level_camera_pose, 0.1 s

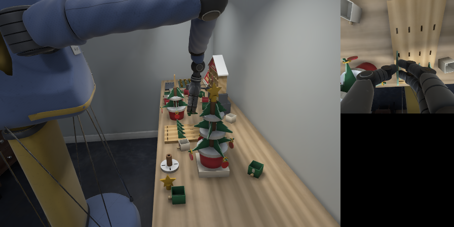R 97 482 1053, -16 99 2, -12 0 -99, 0, tips 0 -11 176, 15 9 178, -15 11 177. Base. Camera 611, -3 43 90, 100 6 0
R524621513484599502488500401000t500500500i500500500m500500500 B500500500

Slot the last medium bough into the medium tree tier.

R520615515485599507461500408000t500518491i500485493m500485493
